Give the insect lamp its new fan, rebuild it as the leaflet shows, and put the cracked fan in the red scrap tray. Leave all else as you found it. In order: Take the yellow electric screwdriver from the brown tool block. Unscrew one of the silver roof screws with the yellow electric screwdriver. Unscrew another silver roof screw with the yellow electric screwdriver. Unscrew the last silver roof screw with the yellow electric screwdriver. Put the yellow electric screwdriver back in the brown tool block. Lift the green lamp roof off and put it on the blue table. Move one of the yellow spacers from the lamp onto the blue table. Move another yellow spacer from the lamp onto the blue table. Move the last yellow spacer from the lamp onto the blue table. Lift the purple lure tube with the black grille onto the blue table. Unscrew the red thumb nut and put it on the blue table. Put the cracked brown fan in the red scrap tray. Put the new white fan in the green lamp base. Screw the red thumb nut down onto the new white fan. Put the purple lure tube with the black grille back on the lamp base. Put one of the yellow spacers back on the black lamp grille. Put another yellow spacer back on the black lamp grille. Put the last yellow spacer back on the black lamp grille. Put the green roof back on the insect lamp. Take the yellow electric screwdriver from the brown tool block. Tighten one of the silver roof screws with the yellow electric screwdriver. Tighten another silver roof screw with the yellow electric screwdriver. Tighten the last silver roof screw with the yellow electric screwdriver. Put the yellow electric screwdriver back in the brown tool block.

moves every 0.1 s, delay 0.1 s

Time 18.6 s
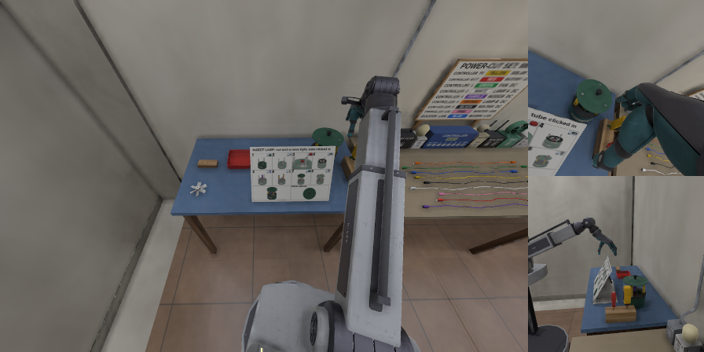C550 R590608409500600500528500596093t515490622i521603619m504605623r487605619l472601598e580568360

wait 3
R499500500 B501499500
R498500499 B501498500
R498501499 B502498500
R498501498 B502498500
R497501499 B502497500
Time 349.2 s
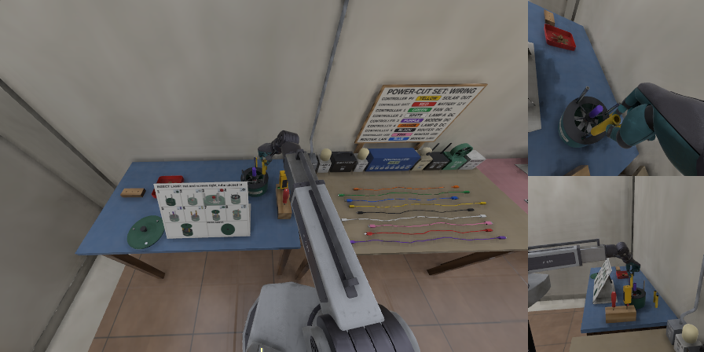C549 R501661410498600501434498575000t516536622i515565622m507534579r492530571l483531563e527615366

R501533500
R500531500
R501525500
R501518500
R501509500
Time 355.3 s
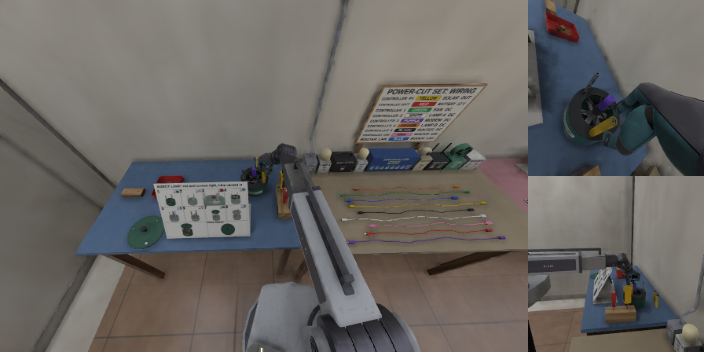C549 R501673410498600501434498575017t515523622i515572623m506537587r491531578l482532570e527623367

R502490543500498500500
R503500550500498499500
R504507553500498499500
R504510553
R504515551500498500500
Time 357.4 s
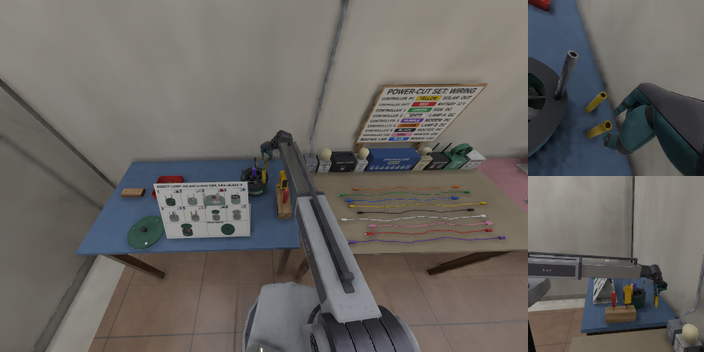C549 R504697456500600500429500570017t515523622i515572623m506537587r491531578l482532570e528643415

R500515500
R500509500
hold
hold
Rt500502500i500493500
Rt500505500i500490499
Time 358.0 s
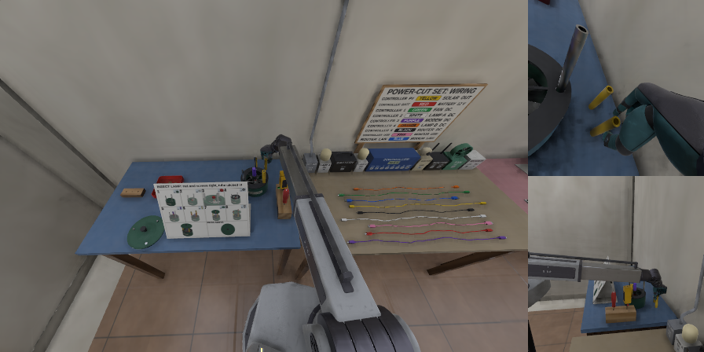C549 R503701456500600500429500570017t515523622i515572623m506537587r491531578l482532570e528647415

Rt500505500
Rt500505500i501495499
Rt500505500i501495499
Rt500505500i500498500
Rt500502500i499505501
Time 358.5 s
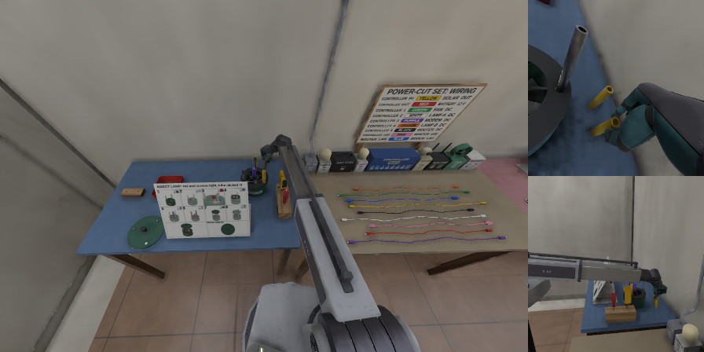C549 R503701456500600500429500570005t515529622i516561622m506537587r491531578l482532570e528647415

Rt500504498i499502500m500499499r500500498l501500499
Ri500501500m501498496r500499496l501500497
Rt500506498i500496499l501499497
Rm500498496r500499496l501499497
Rt500504500m500499496r500499496l501500497
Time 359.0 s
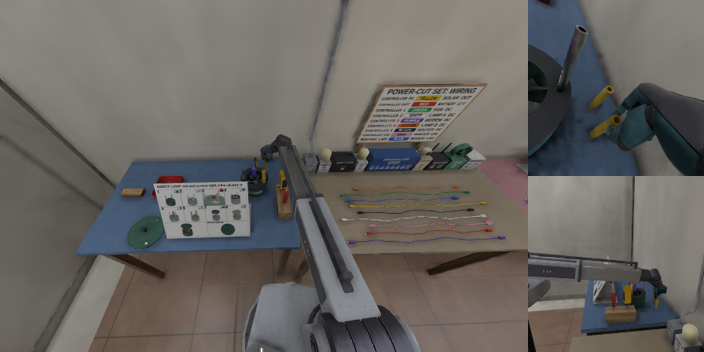C549 R503701456500600500429500570001t515533621i515564622m507535584r491531576l482532568e528647415

Rm500499496r500499496
Rr500499496
Rt501504499r500500497l501500499
R501498500
R501488500
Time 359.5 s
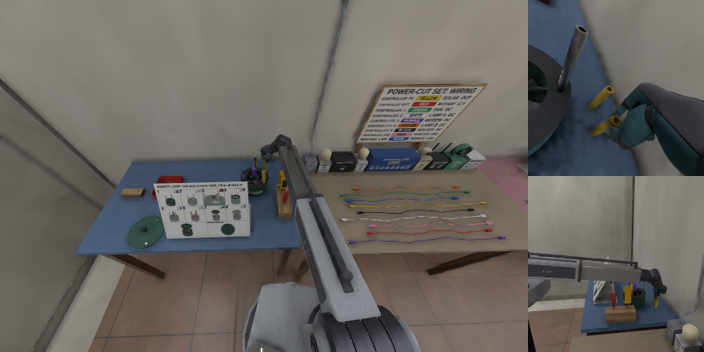C549 R503701456500600500429500570000t515534622i516563622m507534579r492530571l482531564e528647415

R501475500499500499500
R500462500499500498500
R500452500498500498500
R500447500498499498500
R500446500498500498500
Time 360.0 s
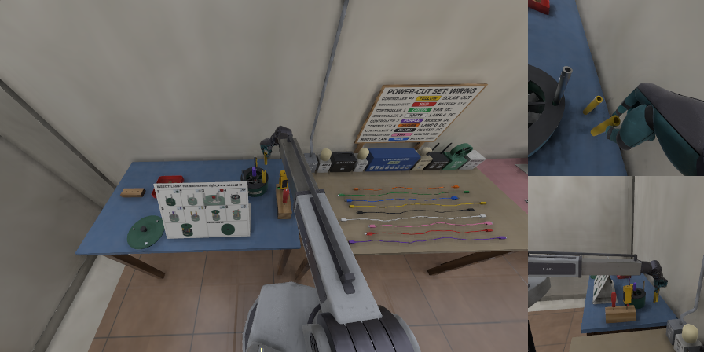C549 R503686456502600498429502570000t515534622i516563622m507534579r492530571l483531563e527633416

R500446499497500498500
R498447497497500498500
R491450491497500497500
R483456483497500497500
R475467474497500497500
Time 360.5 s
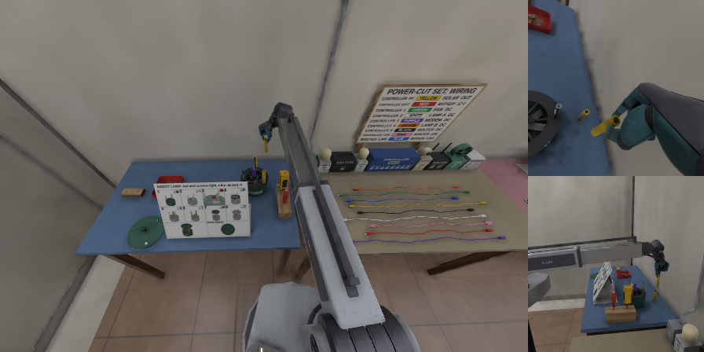C549 R502657454506600494429508570000t515534622i516563622m507534579r492530571l483531563e524607416

R469479467496500497500
R465490462496500496500
R464497461497500496500
R464500461497499497500
R464501461496499497500
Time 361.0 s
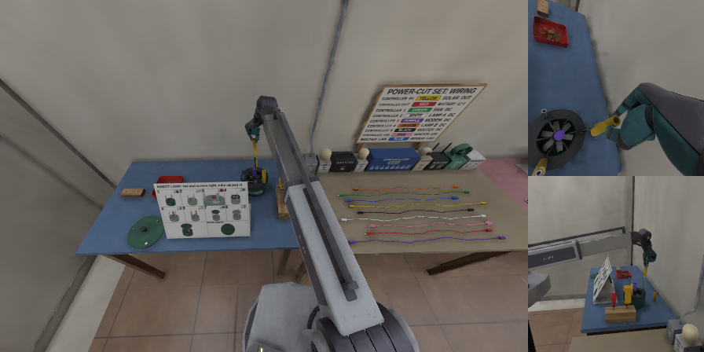C549 R483647435513598488430518569000t515534622i516563622m507534579r492530571l483531563e503596398

R465504462496500497500
R468508466497500497500
R478512475
R488513486499500500500
R495509494
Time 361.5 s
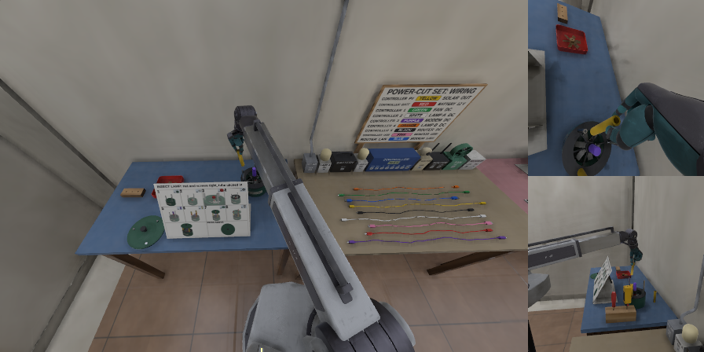C549 R468650418518597484431524568000t515534622i516563622m507534579r492530571l483531563e490598387

hold
hold
hold
R502503500498501501500
R503506501497501502500
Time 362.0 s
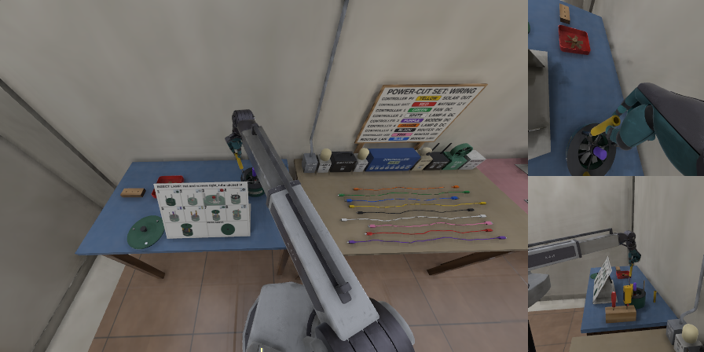C549 R466652417517597483431524568000t515534622i516563622m507534579r492530571l483531563e489600386

R502507501
R502505500
R502503498
R503501498
R504500498
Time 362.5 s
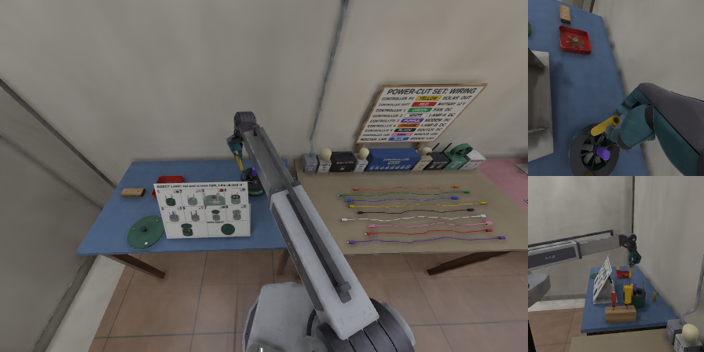C549 R467655416516597481431525568000t515534622i516563622m507534579r492530571l483531563e490602387

R504500497500500501500
R506499495503500504500
R508499493507500507500
R509500492509500509500t501505499m500500499
R508502493508500509500
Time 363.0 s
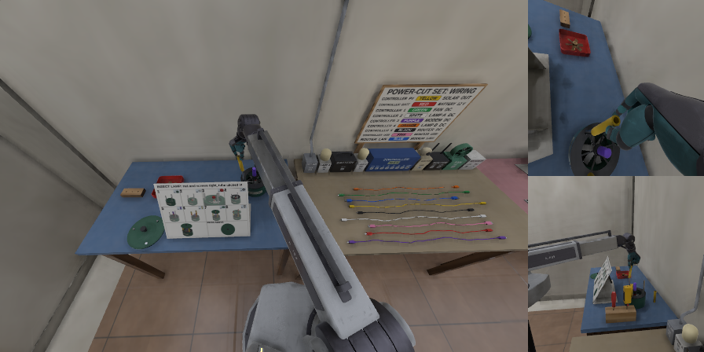C549 R469655414511598486430518569000t515534622i516563622m507534579r492530571l483531563e495603382

R507504494507500508500
R506506495506500506500
R504505497
hold
hold
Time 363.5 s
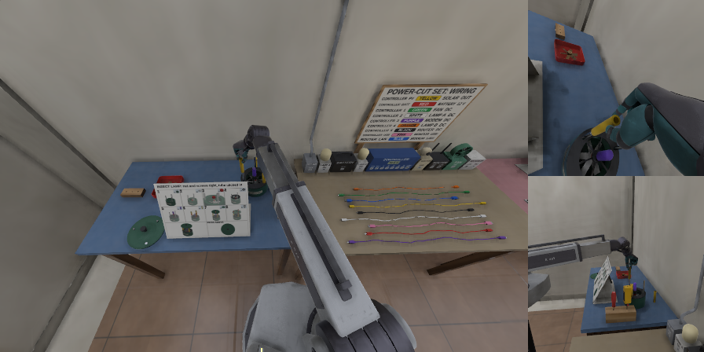C549 R472657412499600497429501570000t515535622i516564622m507534578r492530571l483531563e503608373

hold
R501508500
R501517500
R501525500
R501531500
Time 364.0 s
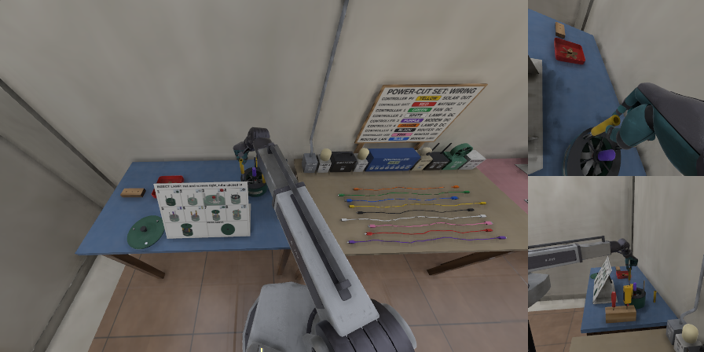C549 R472660412499600497429501570000t515535622i516564622m507534578r492530571l483531563e503611373

R501533500
R501531500
R501525500
R501517500
R501509500
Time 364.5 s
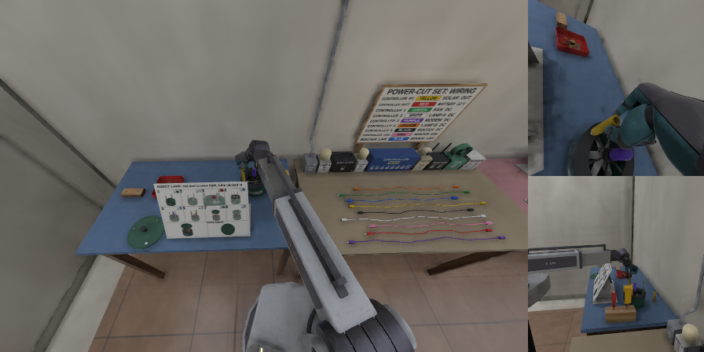C549 R472676412499600497429501570000t515535622i516564622m507534578r492530571l483531563e503625373

R501503500t500503499i500497500
Rt500501500i500499500r500500499
Rt500499500i500501500r500500501l500500501
Rr499500500l499500500
Rt500499500i500501500r500500499l501500500
Rt500499500i500501500r500500499l501500500
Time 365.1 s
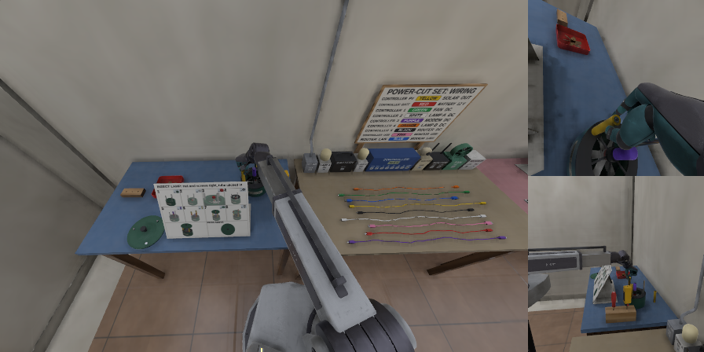C549 R472678412499600497429501570002t515533622i515565623m507534578r492530571l482531563e503627373

Rt500497500i500503500
Rt500493500i500507500m500501503r500500502l500500502
Rt500491500i500507500r500501503l500500504
Rm500501503r500501503l500501506
Rm500501503r500501503l500501505
Rm500501503r499501503l500501502
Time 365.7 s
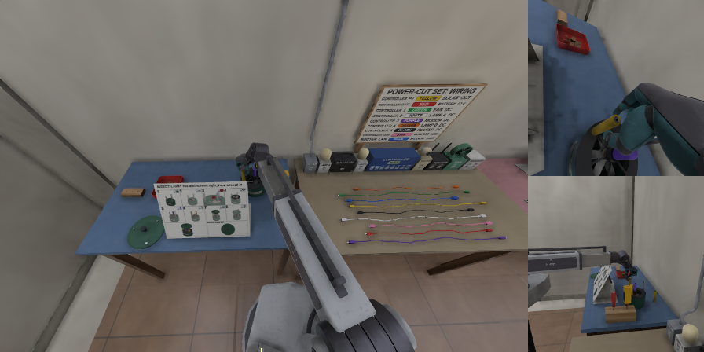C549 R472678412499600497429501570015t515524622i515573623m507535582r492531575l482531568e503627373

Ri500499500m500501503l500501502
Rm499501503r500500501l500501502
hold
Rm500500502
Rm500500501
R501498500
R501489500
R501479502
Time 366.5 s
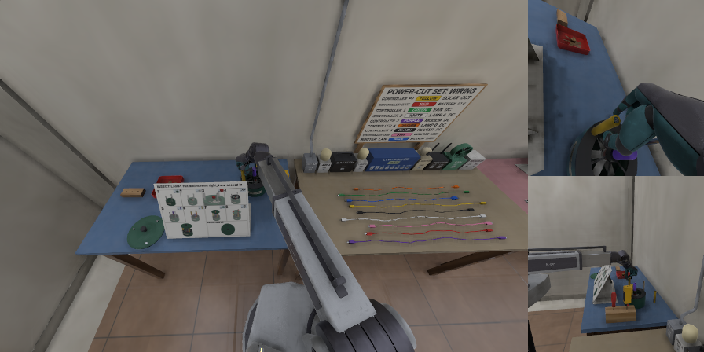C549 R472677412499600497429501570016t515523622i516572623m506536587r492531578l482532570e503626373

R504474512
R509475524500501500500
R513482537501502500500
R515492545501503500500
R516497549501504500500
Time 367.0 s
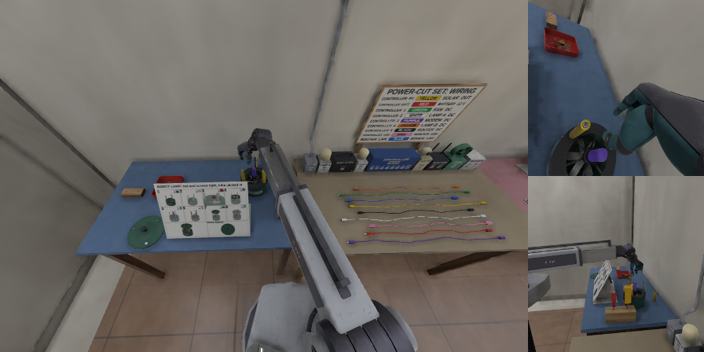C549 R477666426499600498431501572016t515523622i516572623m506536587r492531578l482532570e506616386

R516500550501504500500
R516504549501504500500
R516510547501504499500
R514520542501504499500
R512530536502503500500
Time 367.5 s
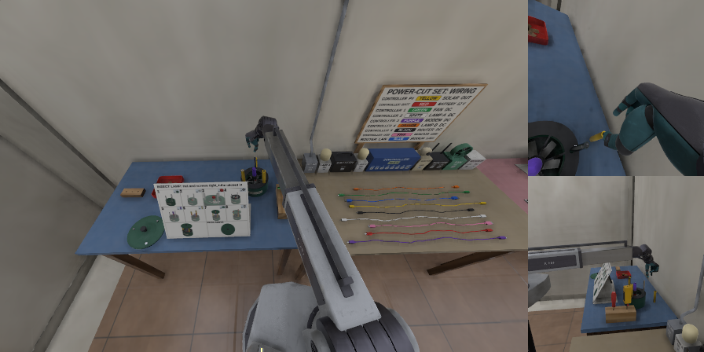C549 R484668450500600498435501576016t515523622i516572623m506536587r492531578l482532570e510618405

R508539524502503500500
R505541513
R503534504
R501523501501501500500
R500511499
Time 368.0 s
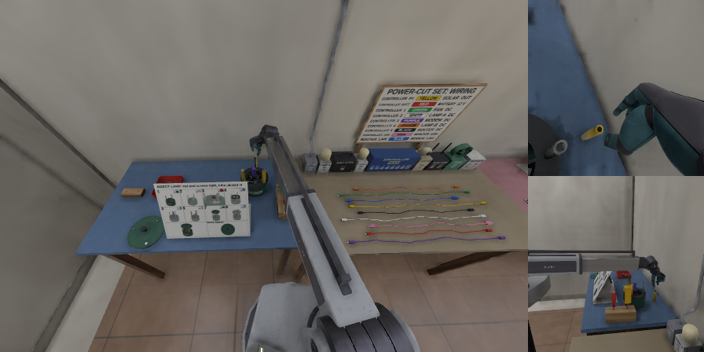C549 R487687459500600500438500579016t515523622i516572623m506536587r492531578l482532570e512635415

R501504499
R501501500
hold
hold
hold
R501508499
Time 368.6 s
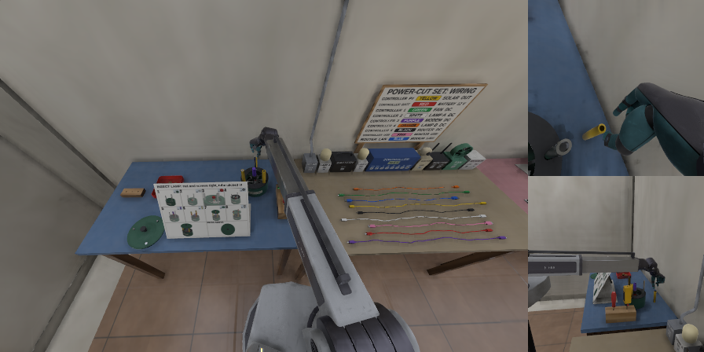C549 R487689459500600500439500579016t515523622i516572623m506536587r492531578l482532570e512636415

R501517499
R501522499
R501522500
R501520500
R501515500
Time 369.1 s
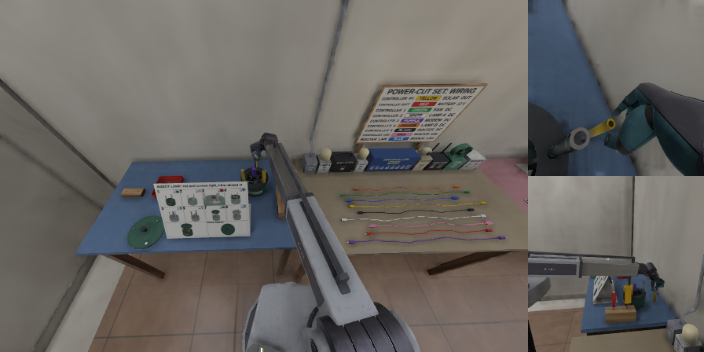C549 R487698459500600500439500579016t515523622i516572623m506536587r492531578l482532570e512643415

R501508500
hold
hold
Rt500504500
Rt500505500i500498500
Rt500505500
